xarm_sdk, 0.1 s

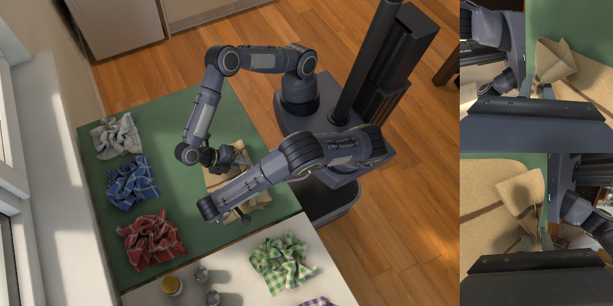R 406 38 834, -78 27 -56, -58 2 82, 18. L 408 125 834, -80 -21 -55, 57 -3 -82, 19. Base. Camera 651 490 1867, -19 -44 -88, -90 44 -3
right.set_servo_cartesian([406.4, 38.3, 834.5, 124.5, 7.9, -103.7])
right.set_gripper_position(138)
left.set_servo_cartesian([407.9, 124.6, 834.0, -124.0, 8.2, 99.4])
left.set_gripper_position(143)
base.move(0.0, 0.0, 0.0)

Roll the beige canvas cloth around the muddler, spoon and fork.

right.set_servo_cartesian([409.0, 38.5, 833.3, 124.3, 8.0, -103.6])
right.set_gripper_position(176)
left.set_servo_cartesian([411.4, 124.2, 831.9, -124.2, 8.0, 99.6])
left.set_gripper_position(108)
